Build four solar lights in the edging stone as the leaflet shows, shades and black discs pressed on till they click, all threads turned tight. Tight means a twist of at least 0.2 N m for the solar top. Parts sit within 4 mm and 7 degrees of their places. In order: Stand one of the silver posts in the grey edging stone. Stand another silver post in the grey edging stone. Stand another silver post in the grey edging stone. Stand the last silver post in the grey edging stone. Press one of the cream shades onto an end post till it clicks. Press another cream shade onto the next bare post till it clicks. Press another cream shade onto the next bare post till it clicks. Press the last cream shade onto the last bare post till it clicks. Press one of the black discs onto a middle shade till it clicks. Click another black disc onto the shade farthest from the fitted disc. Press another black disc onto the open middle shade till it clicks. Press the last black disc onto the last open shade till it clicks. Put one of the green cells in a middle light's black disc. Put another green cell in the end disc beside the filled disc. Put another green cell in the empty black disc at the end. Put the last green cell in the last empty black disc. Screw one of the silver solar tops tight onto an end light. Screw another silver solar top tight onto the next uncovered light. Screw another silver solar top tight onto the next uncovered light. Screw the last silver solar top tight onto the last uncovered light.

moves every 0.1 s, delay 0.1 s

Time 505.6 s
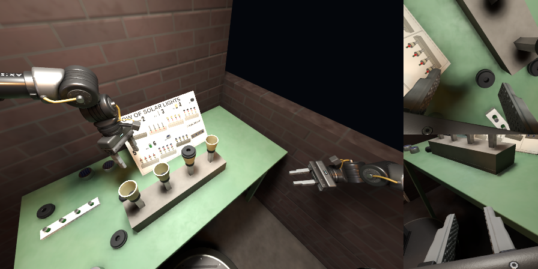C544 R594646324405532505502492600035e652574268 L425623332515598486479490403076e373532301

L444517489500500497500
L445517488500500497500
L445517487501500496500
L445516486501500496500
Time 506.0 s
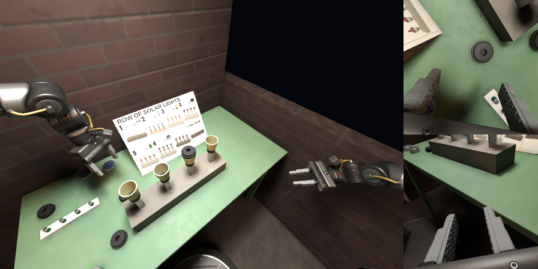C544 R594646324405532505502492600035e652574268 L400630327521597487478491403076e359539288

L444516485501500497500
L446515484501500497500
L445516484501500497500
L446516483501500497500
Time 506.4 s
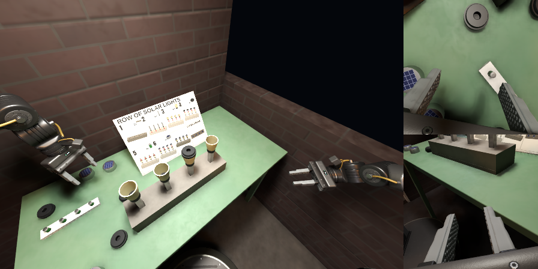C544 R594646324405532505502492600035e652574268 L378636320526596488478494403076e350545274

L445516482501500498500
L447515480501500498500
L446515479502500498500
L448515478502500498500
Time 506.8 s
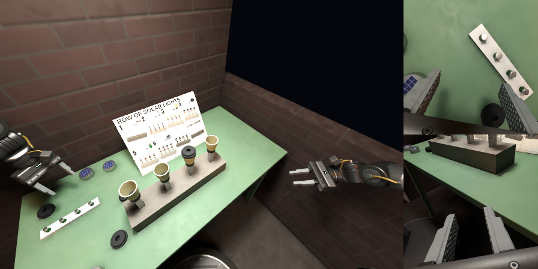C544 R594646324405532505502492600035e652574268 L356641312530595490478496403076e345550265

L448516478501500498500
L449517477501500498500
L452517477501500499500e499514497
L463517481501500499500
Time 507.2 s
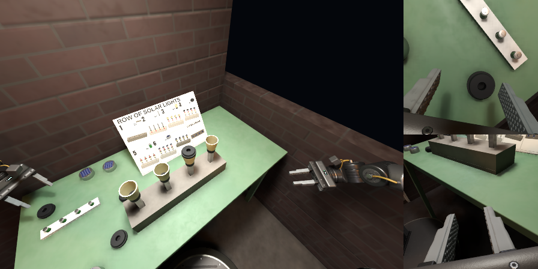C544 R594646324405532505502492600035e652574268 L339647304532594491478499403076e344554261

L475515485
L488510493501500500500
L496504497
hold
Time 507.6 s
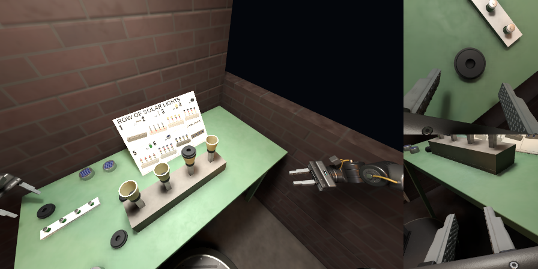C544 R594646324405532505502492600035e652574268 L332650300533594492478500402076e344557262

L500501500
hold
L502506500
L505515500
